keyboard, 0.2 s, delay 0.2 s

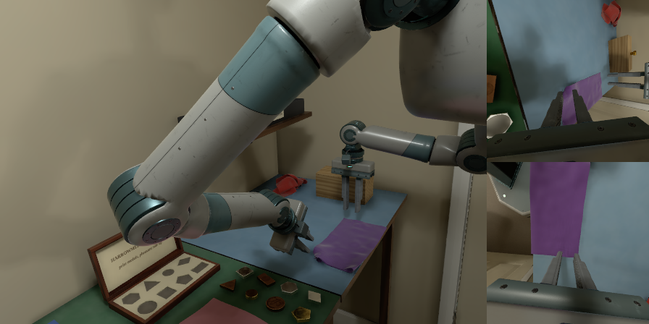R 328 528 1097, -1 100 0, -78 -1 63, 29. L 138 526 880, 40 72 57, 43 -70 58, 24. Base. Camera 589, -2 30 95, 100 8 0

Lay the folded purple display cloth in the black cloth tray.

R> s9 e5 j1 z5 L> d2 r1 w4 k2 e1 z3
